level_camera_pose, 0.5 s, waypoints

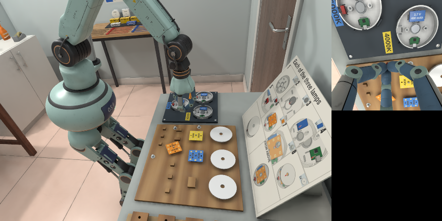R -1 537 697, -2 100 0, 66 1 -75, 2, tips 0 -8 145, 9 4 145, -9 4 146. Base. Camera 617, -9 61 79, 99 14 0
R500634424498600500566501425002t500500500i500500500m500500500 B500500500

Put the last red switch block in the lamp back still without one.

R511640435499600500597501476000t500509495i486493491m515493491
